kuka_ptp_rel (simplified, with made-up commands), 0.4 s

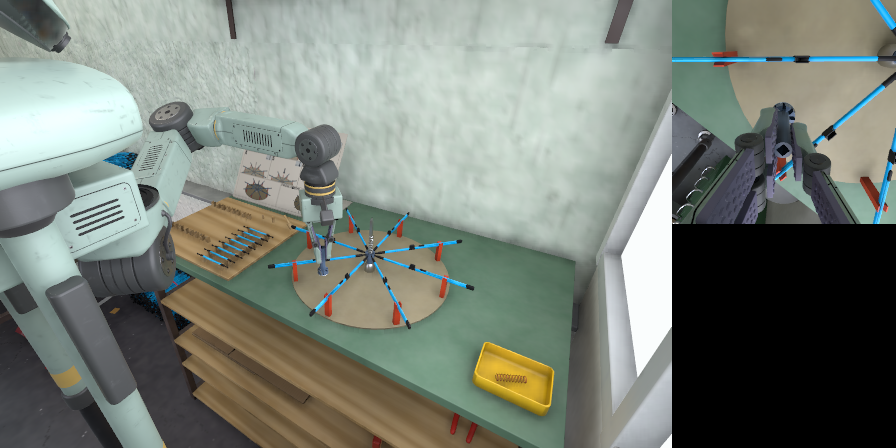R joints -44 109 76 128 67 88 49, 548 -151 122, 1 0 -100, 70 -71 1, 10. Torso joints 598. Base. Camera 25 -530 562, 73 48 -50, 54 -84 -1

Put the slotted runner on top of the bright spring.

PTP_REL {A1 7.87, A2 1.41, A3 -4.66, A4 -18.11, A5 -2.22, A6 10.63, A7 7.15}
GRIP(0.0)
